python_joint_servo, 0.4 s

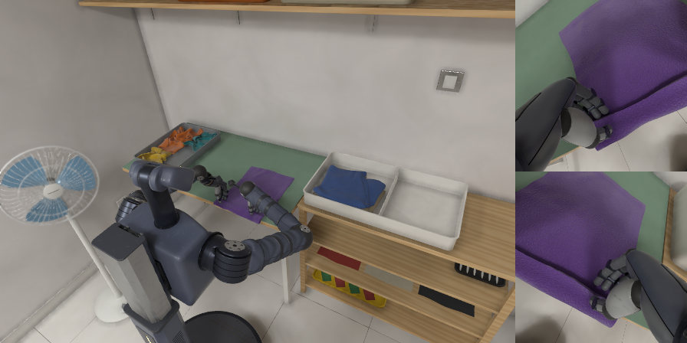R joints 63 18 -73 99 41 -87 77, 524 27 789, -17 14 -98, 99 0 -17, 17, tips 15 31 124, 21 63 125, 4 63 125, -13 64 122, -27 65 110. L joints 41 49 -43 112 48 -82 49, 522 216 788, -17 -14 -98, -99 0 17, 18, tips 15 -30 124, 21 -63 126, 4 -63 126, -13 -63 122, -27 -65 109. Torso joints 582. Base. Camera -373 -684 1880, 64 47 -60, 53 -84 -9
right.servo_j([1.099, 0.308, -1.275, 1.735, 0.712, -1.525, 1.341])
right.gripper.move(0.017)
right.move_thumb(0.015, 0.031, 0.124)
right.move_index(0.021, 0.063, 0.125)
right.move_middle(0.004, 0.063, 0.125)
right.move_ring(-0.013, 0.064, 0.122)
right.move_little(-0.027, 0.065, 0.110)
left.servo_j([0.714, 0.848, -0.751, 1.950, 0.846, -1.426, 0.854])
left.gripper.move(0.018)
left.move_thumb(0.015, -0.030, 0.124)
left.move_index(0.021, -0.063, 0.126)
left.move_middle(0.004, -0.063, 0.126)
left.move_ring(-0.013, -0.063, 0.122)
left.move_little(-0.027, -0.065, 0.109)
torso.move(0.582)
base.move(0.000, 0.000, 0.000)

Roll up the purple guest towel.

right.servo_j([1.125, 0.341, -1.291, 1.847, 0.637, -1.524, 1.404])
right.gripper.move(0.043)
right.move_thumb(0.015, 0.018, 0.124)
right.move_index(0.021, 0.076, 0.125)
right.move_middle(0.004, 0.076, 0.125)
right.move_ring(-0.013, 0.077, 0.122)
right.move_little(-0.027, 0.079, 0.110)
left.servo_j([0.700, 0.902, -0.731, 2.053, 0.802, -1.369, 0.911])
left.gripper.move(0.043)
left.move_thumb(0.015, -0.017, 0.124)
left.move_index(0.021, -0.076, 0.126)
left.move_middle(0.004, -0.076, 0.125)
left.move_ring(-0.013, -0.077, 0.122)
left.move_little(-0.027, -0.078, 0.109)
